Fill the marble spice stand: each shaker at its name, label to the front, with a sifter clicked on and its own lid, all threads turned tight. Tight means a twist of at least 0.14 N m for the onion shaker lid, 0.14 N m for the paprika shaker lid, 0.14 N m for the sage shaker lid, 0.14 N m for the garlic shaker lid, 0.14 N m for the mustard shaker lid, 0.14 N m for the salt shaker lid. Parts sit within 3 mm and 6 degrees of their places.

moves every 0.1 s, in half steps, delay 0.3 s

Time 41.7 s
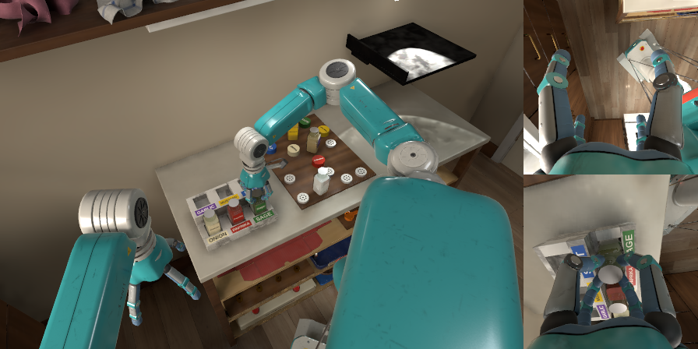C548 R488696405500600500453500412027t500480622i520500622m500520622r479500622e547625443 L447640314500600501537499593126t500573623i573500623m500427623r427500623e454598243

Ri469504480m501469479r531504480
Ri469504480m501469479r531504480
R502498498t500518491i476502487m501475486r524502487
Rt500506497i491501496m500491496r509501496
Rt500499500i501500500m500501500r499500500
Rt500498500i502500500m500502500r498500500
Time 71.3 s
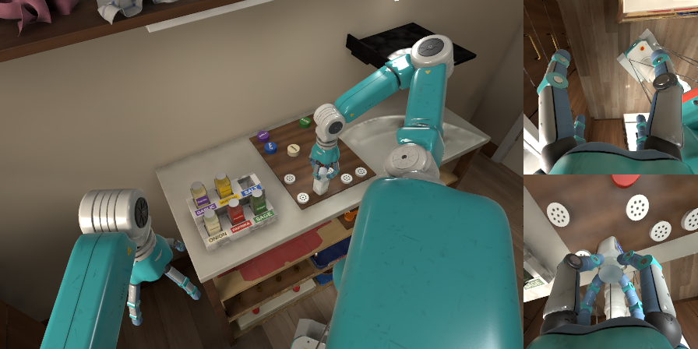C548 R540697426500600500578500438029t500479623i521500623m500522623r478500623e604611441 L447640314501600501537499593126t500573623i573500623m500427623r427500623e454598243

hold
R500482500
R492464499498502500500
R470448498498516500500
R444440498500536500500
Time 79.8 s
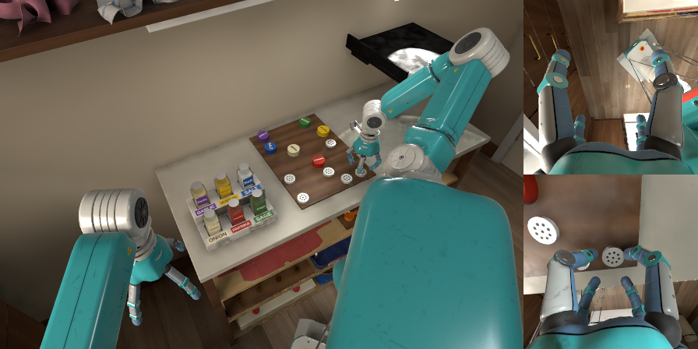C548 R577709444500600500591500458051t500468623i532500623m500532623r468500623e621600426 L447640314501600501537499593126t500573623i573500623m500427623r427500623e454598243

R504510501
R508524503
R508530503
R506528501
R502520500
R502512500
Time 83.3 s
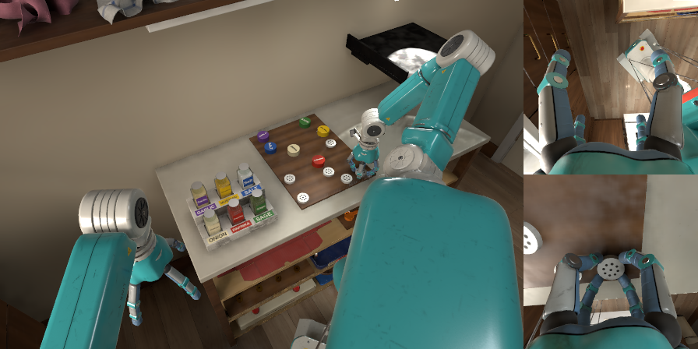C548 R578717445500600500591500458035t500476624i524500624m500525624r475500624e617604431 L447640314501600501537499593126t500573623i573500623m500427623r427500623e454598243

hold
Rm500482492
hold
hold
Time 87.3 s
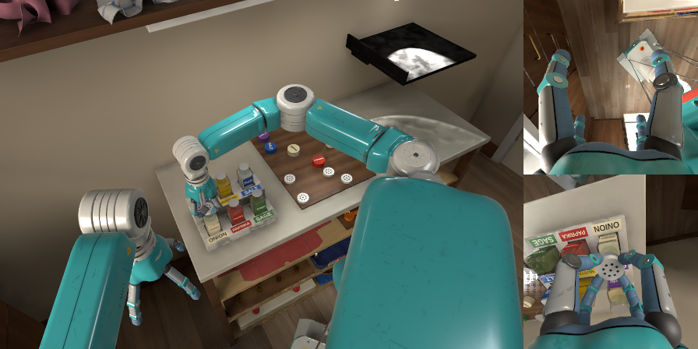C548 R453687387500600500414500550033t500477623i523500623m500523623r477500623e517629422 L447640314501600501537499593126t500573623i573500623m500427623r427500623e454598243

Ri483499492r517499492
Ri483499492r517499492
R502498498i483499493r517499493
R504504499i483499493r517499493
R506514499i483499493r517499493
R504518501i483499492r517499492
R502520500502500498500i483499492r517499492
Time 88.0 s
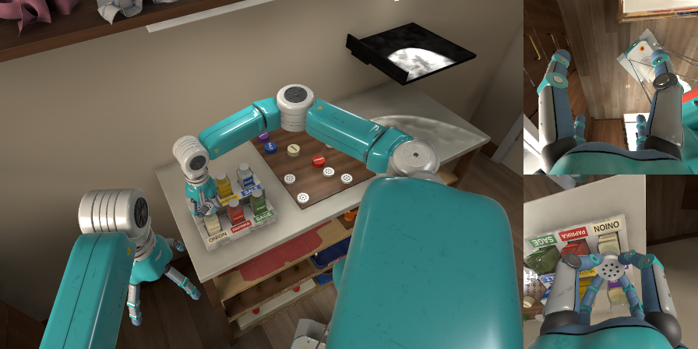C548 R453687387500600499414500551032t500477623i523500623m500523623r477500622e517629422 L447640314501600501537499593126t500573623i573500623m500427623r427500623e454598243

R500518498i483499492r517499492
R502514498500500500500i483499493r517499493
R502506498i483499493r517499493
Ri483499493r517499493
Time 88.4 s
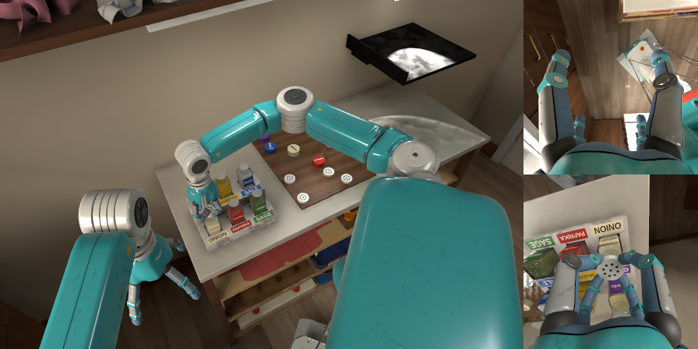C548 R453691387500600500414500551032t500477623i523500623m500523623r477500622e517631422 L447640314501600501537499593126t500573623i573500623m500427623r427500623e454598243

Ri483498493r517498492
Ri483498493r517498492
R502500500t500516492i478499489m499477489r522499489
R502504500t500526484i465499476m500464475r536499476
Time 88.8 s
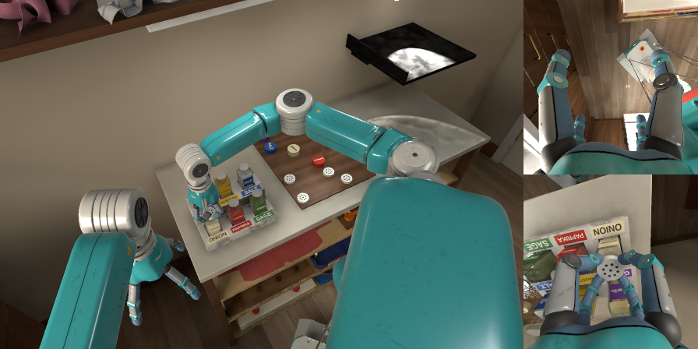C548 R453693387500600500414500551032t500477623i523500623m500523623r477500622e517632422 L447640314501600501537499593126t500573623i573500623m500427623r427500623e454598243

R502508500t500534475i456499462m500456461r544499462
R502512500i456499462m500455461r544499462
R502516500i457499463r543499462
R502518500i457499464r543499463
R502522500i457499464r543499463
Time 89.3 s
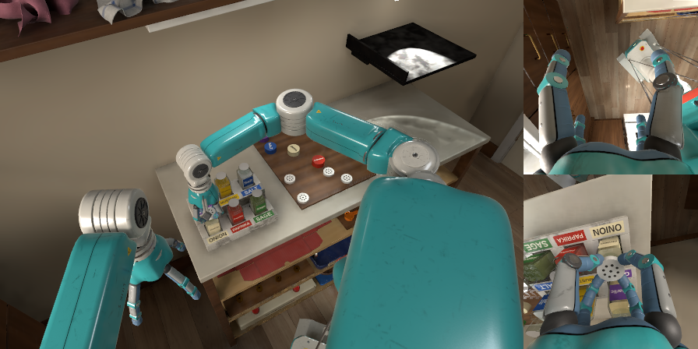C548 R453694387500600500414500551031t500478622i522500622m500523622r477500622e517632422 L447640314500600501537499593126t500573623i573500623m500427623r427500623e454598243

R502526500
R502530500i457500463
R502534500
R502538500
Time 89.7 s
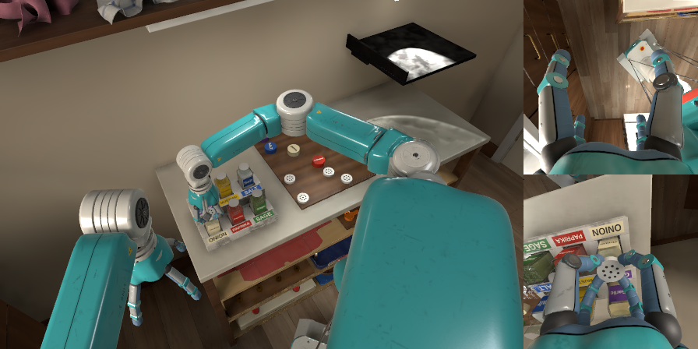C548 R453694387499600500414499551030t500479621i522500622m500523622r478500621e517633422 L448639313500600501537499593126t500573623i573500623m500427623r427500623e454598243

R498500502500500500500
R500500502500500498500
hold
hold
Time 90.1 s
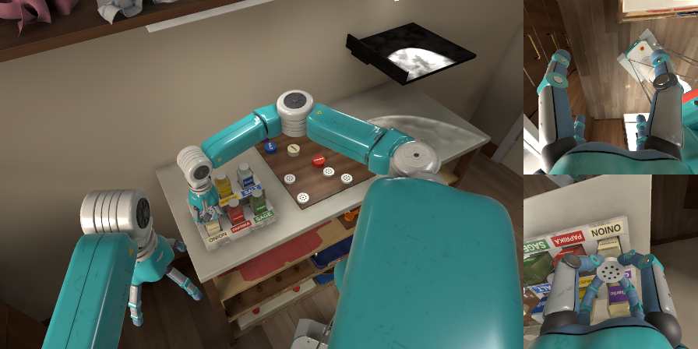C548 R453694386499600500414499551030t500479621i521500621m500523622r477500621e517633422 L448639313500600501537499593126t500573623i573500623m500427623r427500623e454598243

R502504500
hold
R500498500
hold
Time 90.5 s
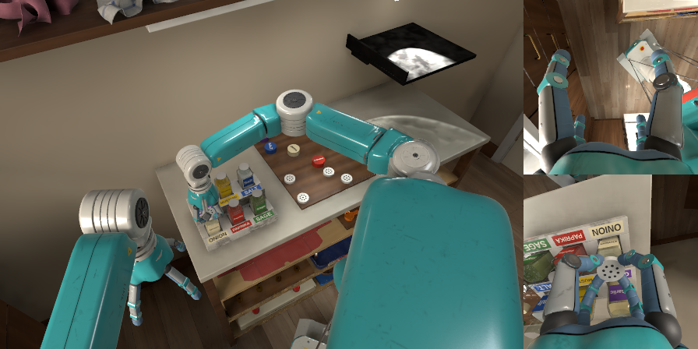C548 R453694387499600500414499551031t500479621i522500621m500523622r478500621e517633422 L447639314500600501537499593126t500573623i573500623m500427623r427500623e454598243

hold
hold
R502498500
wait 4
Rt500520489i471500483m500470483r528500484
Rt500502499i496500499m500496499r503500499
Rt500499500i501500500m500501500r499500500
Rt500498500i502500500m500502500r498500500
Rt500498500i502500500m500502500
Rr499500500
hold
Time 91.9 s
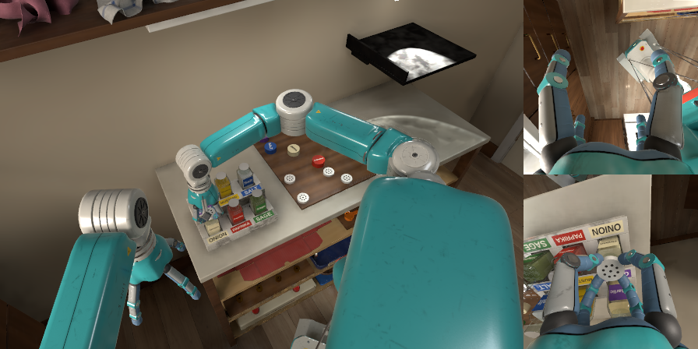C548 R453694387500600500414500551036t500475622i524500622m500525623r475500622e517632422 L447640314501600501537499593126t500573623i573500623m500427623r427500623e454598243

hold
R502490498t500496500i504500500m500504500r496500500
R504478499t500495500i505500500m500505500r495500500
R506458503500502500500t500491501i509500501m500509500r492500501
R511438508500504500500i508500501r493500501
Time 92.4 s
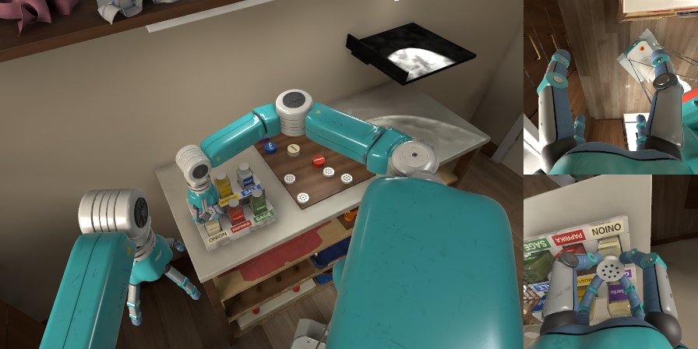C548 R453694387500600500414500551038t500474622i525500622m500526623r474500622e517632422 L447640314501600501537499593126t500573623i573500623m500427623r427500623e454598243

R517430519500506500500t500495501
R528436532500510500500
R539448548500514500500r498500500
R552462562500516500500
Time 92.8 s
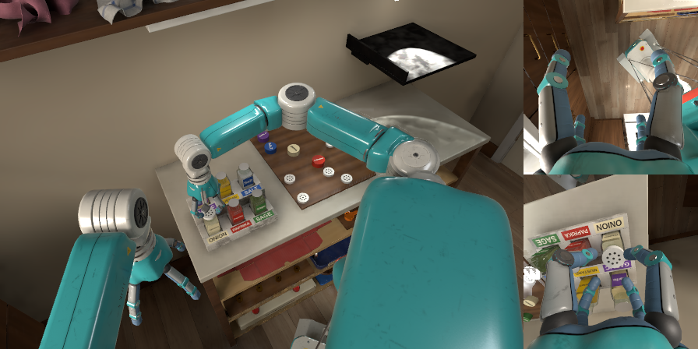C548 R455683389500600500415500553055t500466623i534500623m500534623r466500623e519626424 L447640314501600501537499593126t500573623i573500623m500427623r427500623e454598243

R560476573500518500500
R568488585500520500500
R575498592498522498500
R581506599498522498500
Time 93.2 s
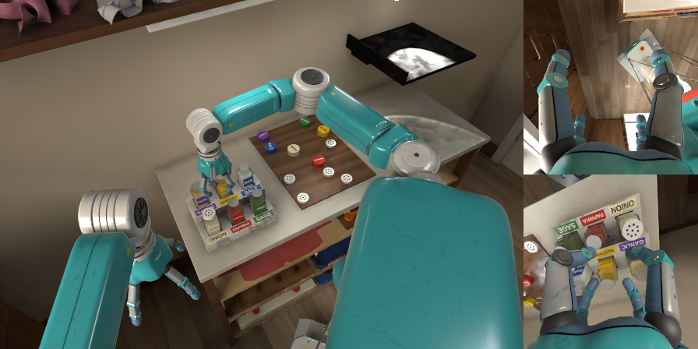C548 R465674402499600500422499562057t500465623i535500623m500535623r464500623e531622434 L447640314501600501537499593126t500573623i573500623m500427623r427500623e454598243

R582514601500522500500
R582518601500524500500
R582522603500524500500
R580524601500524500500e589490515
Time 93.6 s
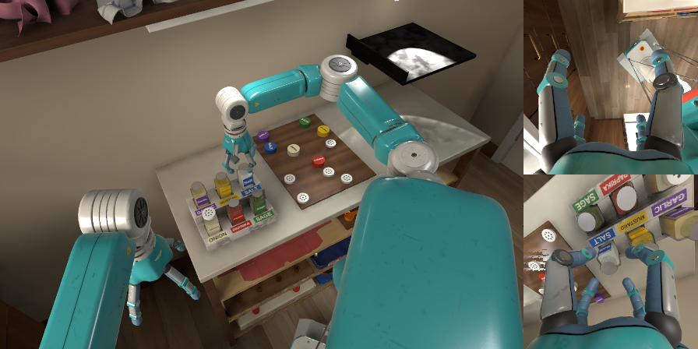C548 R479675420500600500431500573057t500465623i535500623m500535623r464500623e545621442 L447640314501600501537499593126t500573623i573500623m500427623r427500623e454598243

R580528601500524500500
R579532598500524500500
R575538594502524498500
R570542587502522500500
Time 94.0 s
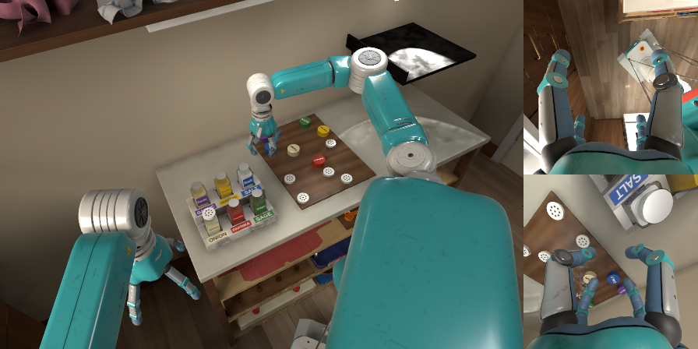C548 R496681442500600500446500584057t500465623i535500623m500535623r464500623e566621448 L447640314501600501537499593126t500573623i573500623m500427623r427500623e454598243

R561546578500520500500
R553552566500518500500
R543556553500514500500
R531558537502508500500
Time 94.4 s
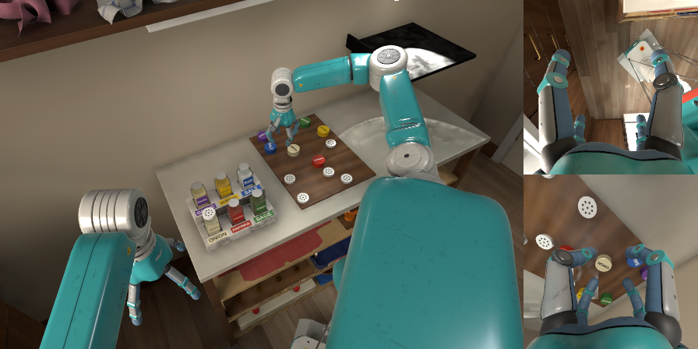C548 R511690462500600500461500592057t500465623i535500623m500535623r464500623e580620448 L447640314501600501537499593126t500573623i573500623m500427623r427500623e454598243

R519550523502504500500
R511534510500502500500
R504518503
R500508500
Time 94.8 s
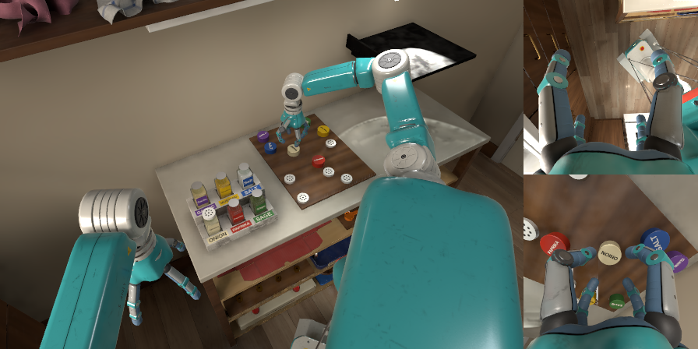C548 R519703473500600500469500595057t500465623i535500623m500535623r464500623e584623449 L447640314501600501537499593126t500573623i573500623m500427623r427500623e454598243

R500502500
hold
R502498498
hold
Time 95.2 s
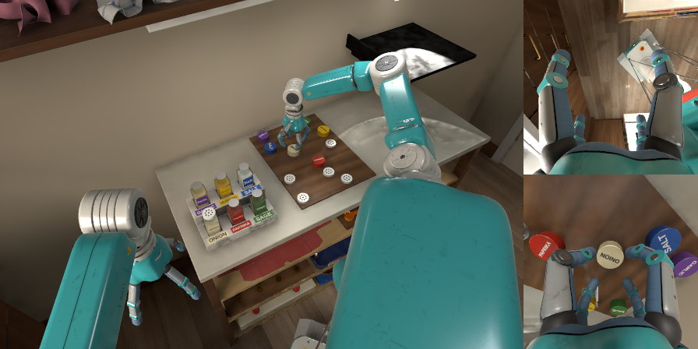C548 R520707474500600500470500595057t500465623i535500623m500535623r464500623e583625449 L447640314501600501537499593126t500573623i573500623m500427623r427500623e454598243

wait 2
R500512498
R500526498
R500534498
R500532498
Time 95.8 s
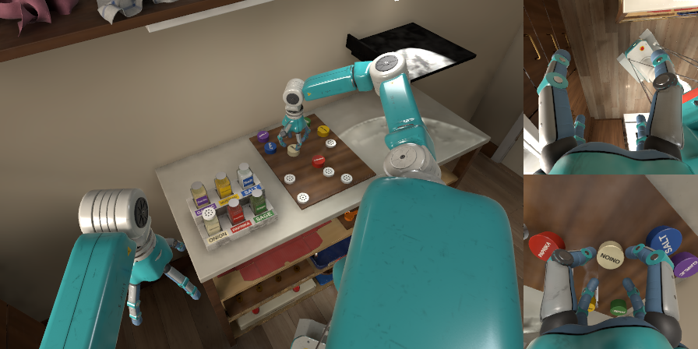C548 R520707474500600500470500595057t500465623i535500623m500535623r464500623e583625449 L447640314501600501537499593126t500573623i573500623m500427623r427500623e454598243

R500524498
R500514500502500500500
R502504500
R502500498
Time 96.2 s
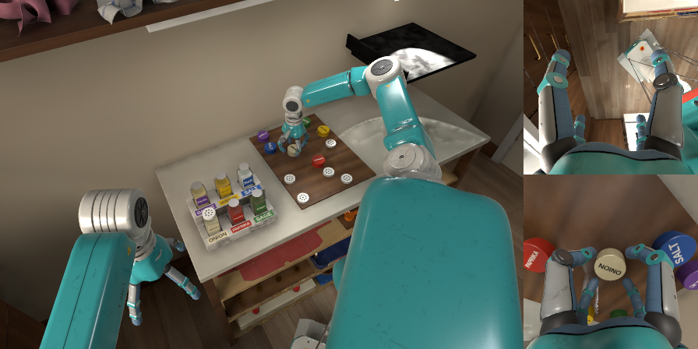C548 R520715473500600500470500595057t500465623i535500623m500535623r464500623e581628449 L447640314501600501537499593126t500573623i573500623m500427623r427500623e454598243

hold
Rt500504500i496500500m500496500r504500500
Rt500505500i495500500r505500500
Rt500505500i495500500m500496500
Rt500505500i495500500m500496500r505500500
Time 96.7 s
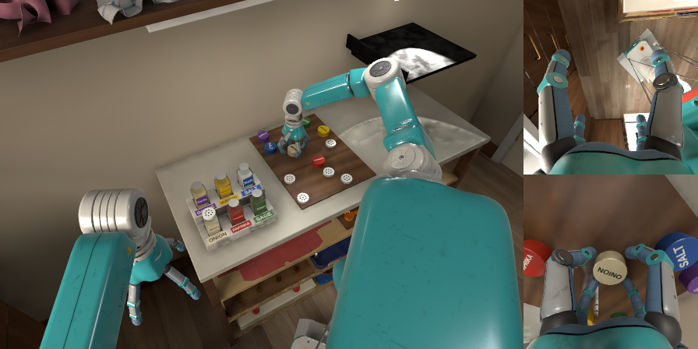C548 R520716473500600500470500595056t500465623i535500623m500535623r465500623e581629450 L447640314501600501537499593126t500573623i573500623m500427623r427500623e454598243

Rt500505500i495500500m500496500r505500500
Rt500505500i495500500m500496500r505500500
Rt500505500i495500500m500496500r505500500
Rt500504499i493500498m500494499r506500498
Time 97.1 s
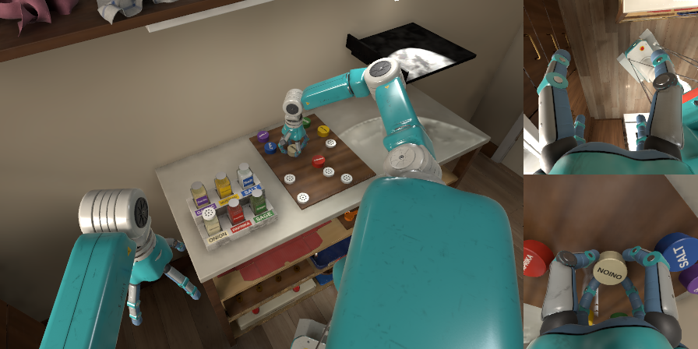C548 R520716473500600500470500595046t500471623i530500623m500531623r470500623e581629450 L447640314501600501537499593126t500573623i573500623m500427623r427500623e454598243

Rt500512495i481500492m500481493r519500493
Rt500520489i471500484m500471485r529500484
Rt500522488i468500482m500469483r532500482
Rt500521489i469500483r531500483
Rr530500484
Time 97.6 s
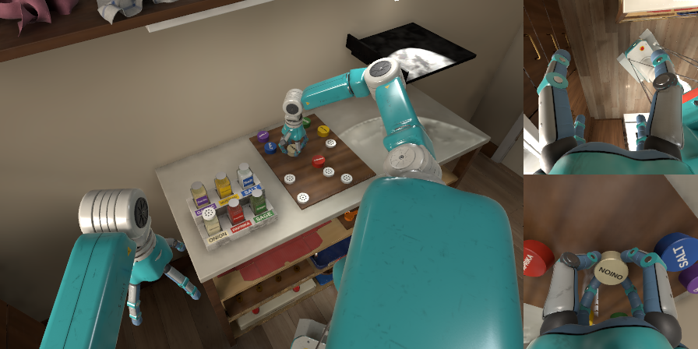C548 R520716473500600500470500595041t500474623i527500623m500528623r472500623e581629450 L447640314501600501537499593126t500573623i573500623m500427623r427500623e454598243

Rm500470484
hold
R500494498
R500480498
R500462498
R495442491500496500500
R488428482498492500500e509468495
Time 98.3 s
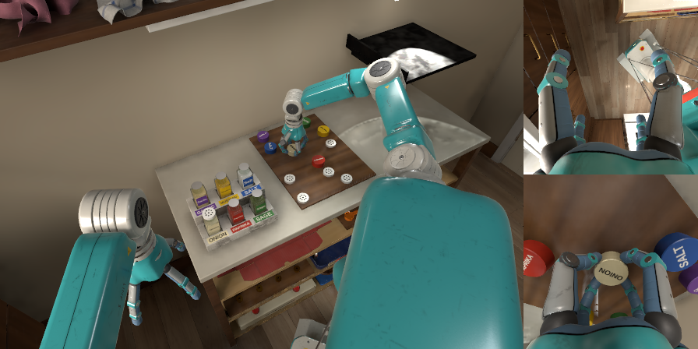C548 R520716473500600500470500595039t500475622i526500623m500528622r473500622e581629450 L447640314501600501537499593126t500573623i573500623m500427623r427500623e454598243

R480424471498482500500e501468496
R471428463500474500500
R465436452500468500500
R458440443500466500500
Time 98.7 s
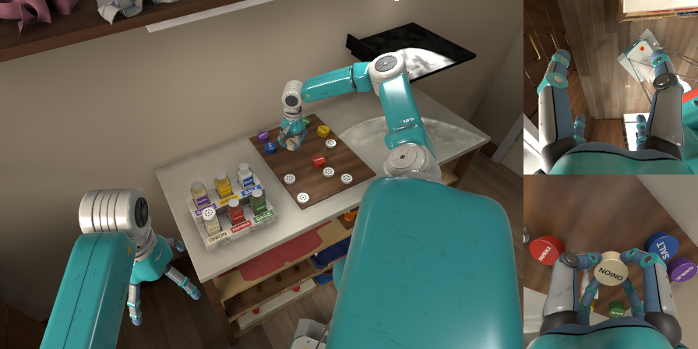C548 R518705471500600500467500594039t500475622i526500623m500528622r473500622e583625449 L447640314501600501537499593126t500573623i573500623m500427623r427500623e454598243

R451444434500462500500
R444450429500460500500
R437456420500458500500
R432460411498456500500
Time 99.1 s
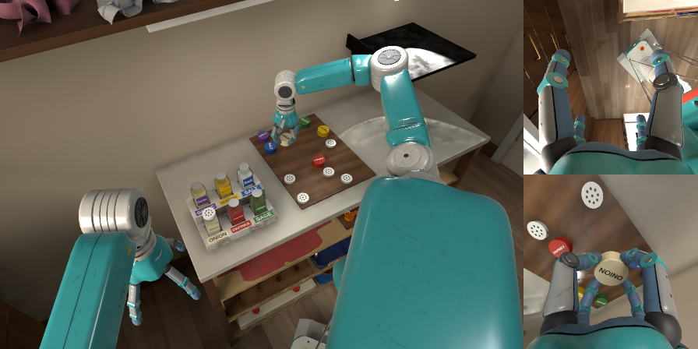C548 R511691461500600500447500585039t500475622i526500623m500528622r473500622e581620448 L447640314501600501537499593126t500573623i573500623m500427623r427500623e454598243

R427464404498452500500
R423468402500450500500e415502487
R422474400500450500500e410500481
R422476398500450500500e401500471
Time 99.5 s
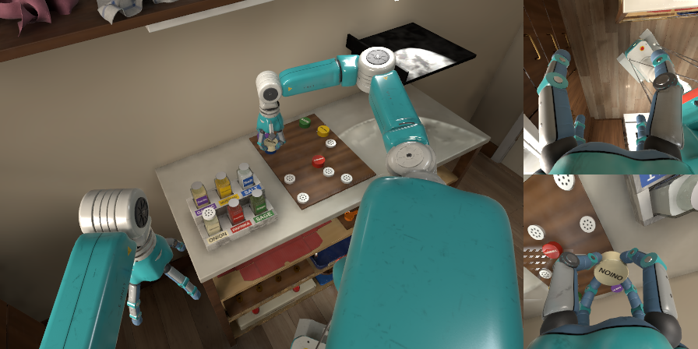C548 R497682444500600500423500564039t500475622i526500623m500528622r473500622e570621448 L447640314501600501537499593126t500573623i573500623m500427623r427500623e454598243

R422480398500450500500
R420484397500450502500
R420490399500452502500
R423498402500452500500
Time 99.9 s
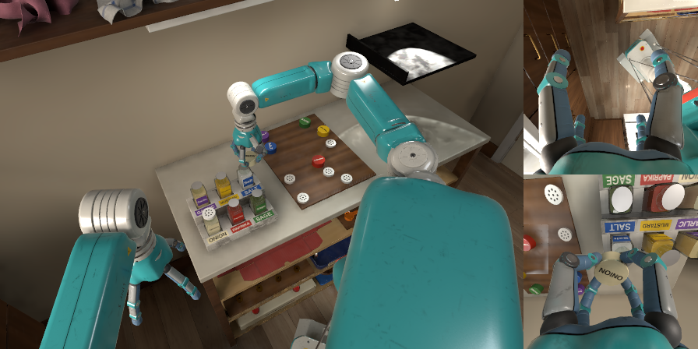C548 R481676423500600500405500531039t500475622i526500623m500528622r473500622e551621444 L447640314500600501537499593126t500573623i573500623m500427623r427500623e454598243

R432508411500458500500
R443516423500464500500
R458528443500476502500
R470536459500486502500
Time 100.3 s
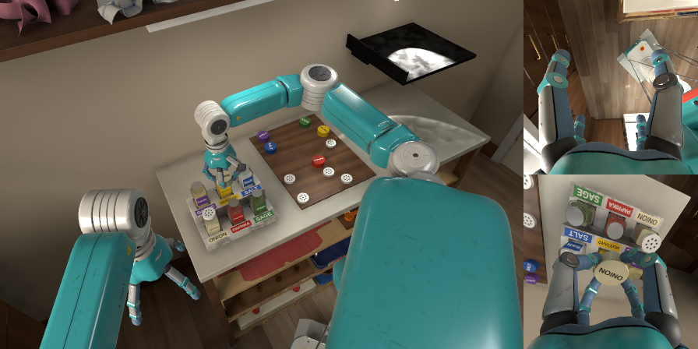C548 R464675401500600500400500495039t500475622i526500623m500528622r473500622e529623433 L447640314500600501537499593126t500573623i573500623m500427623r427500623e455598243

R485532478
R495520491500498500500
R500510498
R502504500
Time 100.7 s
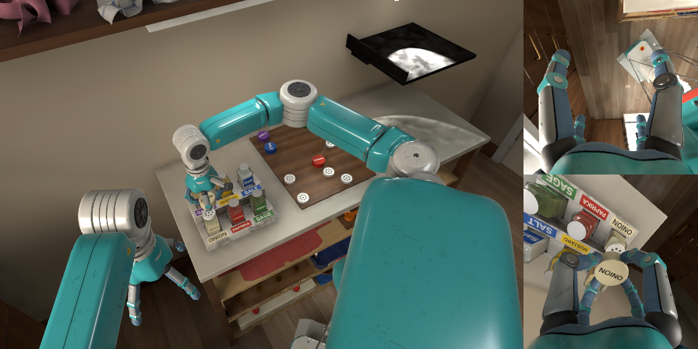C548 R454681388500600500403500476039t500475622i526500623m500528622r473500622e518627423 L447640314501600501537499593126t500573623i573500623m500427623r427500623e455598243

hold
R502498500
hold
hold
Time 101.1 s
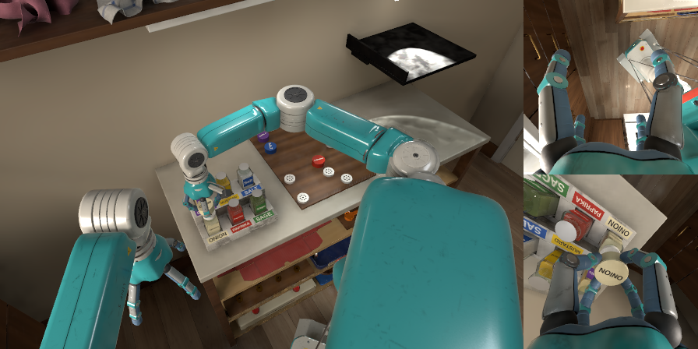C548 R453684386500600500403500475039t500475622i526500623m500528622r473500622e517629422 L447640314501600501537499593126t500573623i573500623m500427623r427500623e454598243

hold
R502498498
R504502501
R504504503
R504506503
R502506500
R502506498
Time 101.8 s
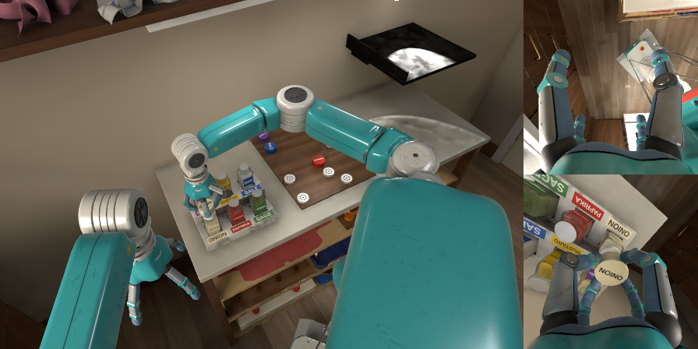C548 R453685387500600500403500475039t500475622i526500623m500528622r473500622e517629422 L447640314501600501537499593126t500573623i573500623m500427623r427500623e454598243

R502506498
R502508498
R500508500
R500506500
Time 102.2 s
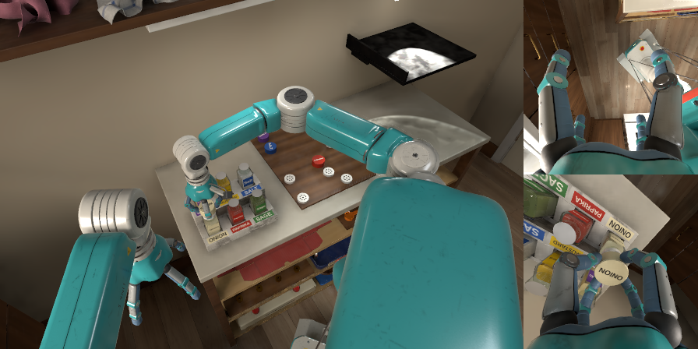C548 R453687387500600500403500475039t500475622i526500623m500528622r473500622e517630422 L447640314501600501537499593126t500573623i573500623m500427623r427500623e454598243

R502506498t500520490i470501484r530501484
R502508498
R502508498
R502508500
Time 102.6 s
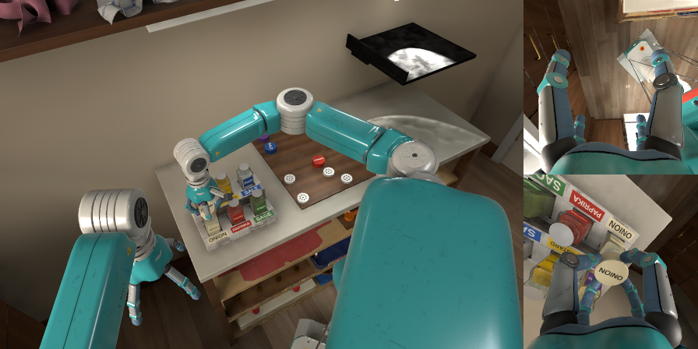C548 R453689387500600500403500475039t500475622i526500623m500528622r473500622e517631422 L447640314501600501537499593126t500573623i573500623m500427623r427500623e454598243

R502506500i470501484r530501484
R502506500i470501484r530501484
R502506498i470501484r530501484
R502508498i470501484r530501484
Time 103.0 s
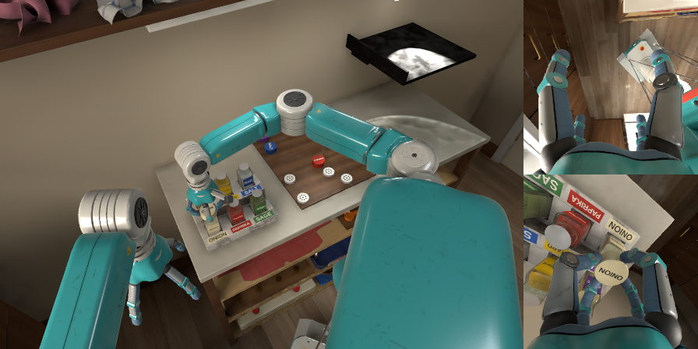C548 R453691387500600500403500475039t500475622i526500623m500528622r473500622e517633422 L447640314501600501537499593126t500573623i573500623m500427623r427500623e454598243

Ri470501483r530501484
R500500500i470501483r530501484
Ri470501484r530501484
R502500500i470501484r530501484
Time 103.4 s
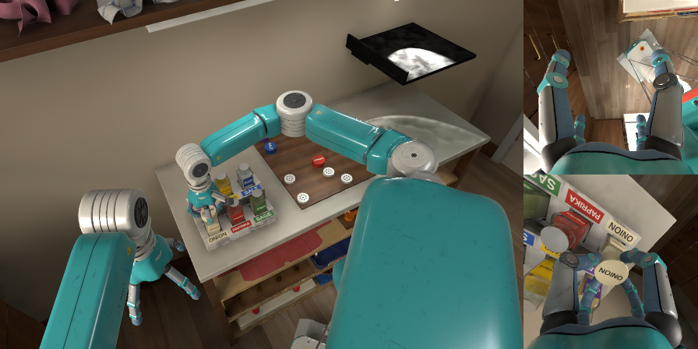C548 R453693387500600500403500475039t500475622i526500623m500528622r473500622e517634422 L447640314501600501537499593126t500573623i573500623m500427623r427500623e454598243

Ri470501484r530501484
R502500500500512500500i470501484r530501484
R502500498500534500500i470501484r530501484
R500500498500562500500i470501484r530501484
R500500498502588502500i470501484r530501484
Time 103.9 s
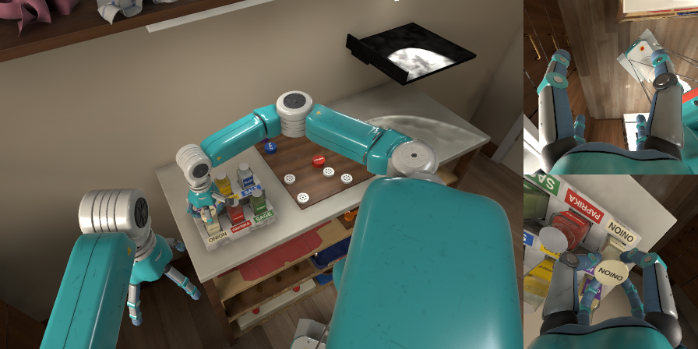C548 R453693387500600500403500476039t500475622i526500622m500528622r473500622e517634422 L447640314501600501537499593126t500573623i573500623m500427623r427500623e454598243

R500500498502602502500i470501484m500470484r530501484
R500500498500606502500i470501484r530501484
R500500498500608500500i470501484r530501484e500492498
R500500498500608500500i470501484r530501484
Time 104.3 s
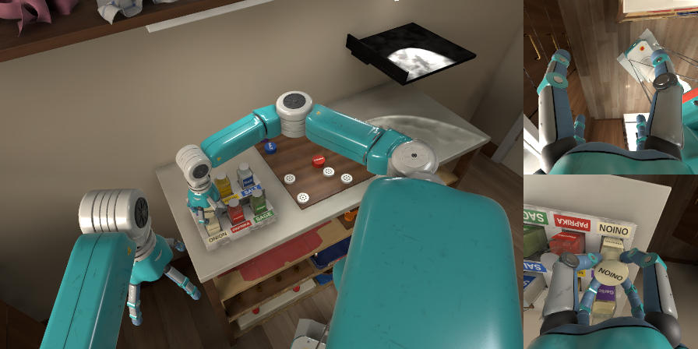C548 R453694387500600501403499526039t500475622i526500622m500528622r473500622e517634422 L447640314501600501537499593126t500573623i573500623m500427623r427500623e454598243

R498500498500606502500i470501484r530501484
R500500500500606502500i470501484r530501484
R500500500500608502500i470501484r530501484
R498500500500608502500i470501484r530501484
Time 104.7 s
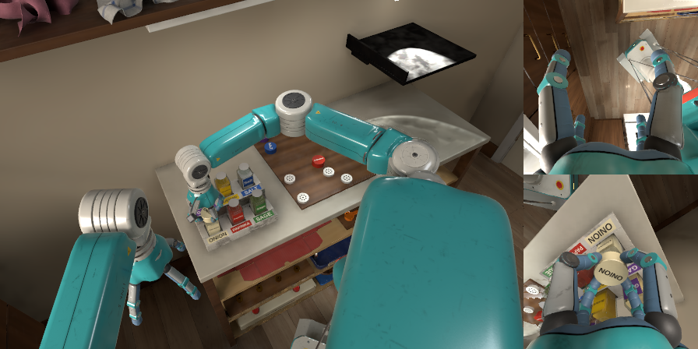C548 R453694386500600500450500586039t500475622i526500622m500528622r473500622e516633422 L447640314501600501537499593126t500573623i573500623m500427623r427500623e454598243

R498500500502606502500i470501484r530501484
R498500500502606502500i470501484r530501484
R500500500500608502500i470501484r530501484
R500500500500608502500i470501484r530501484
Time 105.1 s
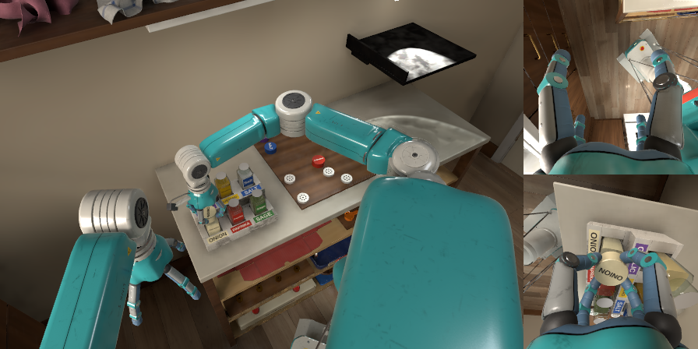C548 R452694386500600500534500594039t500475622i526500622m500528622r473500622e516633421 L447640314501600501537499593126t500573623i573500623m500427623r427500623e454598243

R500500502500606502500i470502484r530502484
R500500502500606502500i470502484r530502484
R500500502500608502500i470502484r530502484
R500500502502608500500i470502484r530502484
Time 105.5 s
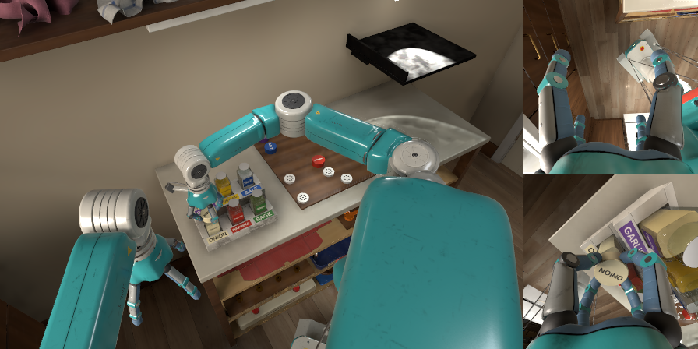C548 R452694387500600500586500551039t500475622i526500622m500528622r473500622e516633421 L447640314501600501537499593126t500573623i573500623m500427623r427500623e454598243

R502500502502606500500i470502484r530502484
R502500502502606502500i470502484r530502484
R502500502500608502500i470502484r530502484
R502500502500608502500i470502484r530502484
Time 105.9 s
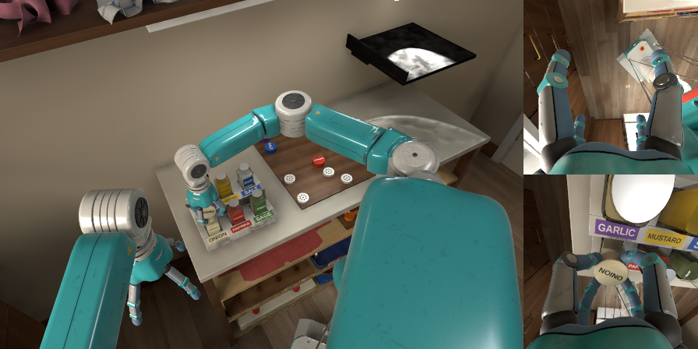C548 R452694387501600500594499466039t500475622i526500622m500528622r473500622e516633421 L447640314501600501537499593126t500573623i573500623m500427623r427500623e454598243

R502500502502608500500i470502484r530502484
R502500500502606500500i470502484r530502484
R502500500500606502500i470502484r530502484
R504500501500608502500i470502484r530502484
